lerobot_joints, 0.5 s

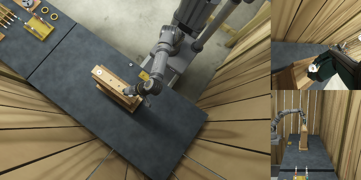R joints 10 25 36 62 -50 90 78, 546 10 346, 0 0 -100, 50 -87 0, 22, tips 13 19 104, 18 55 106, 4 54 105. Torso joints 495. Base. Camera 662 126 1296, -16 -11 -98, -60 80 0
{"j1.pos": 10.5, "j2.pos": 24.7, "j3.pos": 35.5, "j4.pos": 62.0, "j5.pos": -50.4, "j6.pos": 90.5, "j7.pos": 78.2, "grip.pos": 28, "thumb_x.pos": 13.3, "thumb_y.pos": 19.5, "thumb_z.pos": 104.4, "index_x.pos": 17.7, "index_y.pos": 55.2, "index_z.pos": 105.6, "middle_x.pos": 3.8, "middle_y.pos": 53.6, "middle_z.pos": 105.4, "t1.pos": 495.2, "forward.pos": 0.0, "left.pos": 0.0, "turn_left.pos": 0.0}

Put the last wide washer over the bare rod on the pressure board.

{"j1.pos": 10.7, "j2.pos": 24.6, "j3.pos": 35.5, "j4.pos": 62.9, "j5.pos": -50.4, "j6.pos": 89.6, "j7.pos": 78.8, "grip.pos": 9, "thumb_x.pos": 14.9, "thumb_y.pos": 37.7, "thumb_z.pos": 99.4, "index_x.pos": 17.0, "index_y.pos": 43.7, "index_z.pos": 102.3, "middle_x.pos": 4.1, "middle_y.pos": 47.3, "middle_z.pos": 103.2, "t1.pos": 495.2, "forward.pos": -0.1, "left.pos": -0.2, "turn_left.pos": 0.0}
